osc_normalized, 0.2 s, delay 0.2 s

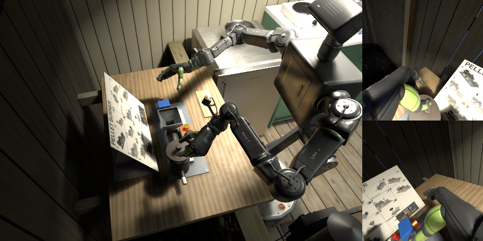R 592 -243 163, 59 61 -53, 71 -70 -2, 96, tips 15 -16 121, 21 110 122, 4 110 123, -12 110 120, -28 108 100. L 589 172 211, 71 -27 -65, -35 -94 1, 26, tips 15 -18 125, 15 -75 125, 6 -43 74, -10 -40 66, -22 -39 60. Base. Camera 651 668 970, -8 -63 -77, -99 14 0

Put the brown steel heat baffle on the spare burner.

[0.000, 0.000, 0.000, 0.000, 0.000, 0.000, -1.00, 0.000, 0.000, 0.000, 0.000, 0.000, 0.000, 0.000, 0.000, 0.000, 0.000, 0.000, 0.000, 0.000, 0.000, 0.000, 0.060, 0.177, 0.083, -0.014, -0.015, 0.092, 0.46, 0.000, 0.000, 0.000, 0.000, 0.000, 0.000, 0.000, 0.000, 0.000, 0.000, 0.000, 0.000, 0.000, 0.000, 0.000, 0.000, 0.000, 0.000]
